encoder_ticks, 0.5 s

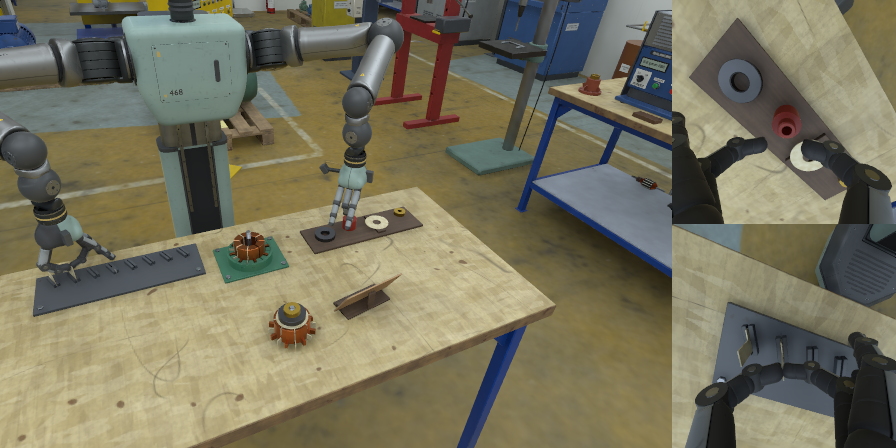R joints 109 70 -127 117 -70 -3 19, 415 -389 42, 0 -1 -100, -42 91 0, 0, tips 0 -10 128, 23 79 145, 0 5 130, -23 86 142. L joints 114 57 -129 113 -67 4 98, 473 333 76, 1 0 -100, -71 71 -1, 34, tips 0 27 129, 23 -103 129, 0 -25 131, -23 -103 129. Torso joints 748. Base. Camera 1402 -196 771, -73 38 -57, 43 90 5
3290,2850,600,3383,1247,2012,2269,0,0,-10,128,23,79,145,0,5,130,-23,86,142,3344,2692,580,3330,1282,2098,3158,34,0,27,129,23,-103,129,0,-25,131,-23,-103,129,748,0,0,2048

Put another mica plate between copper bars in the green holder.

3386,2832,632,3430,1160,2090,2237,0,0,-8,126,23,77,145,0,-1,127,-23,81,144,3342,2692,579,3329,1284,2097,3157,34,0,27,129,23,-103,128,0,-25,131,-23,-102,128,749,0,0,2048
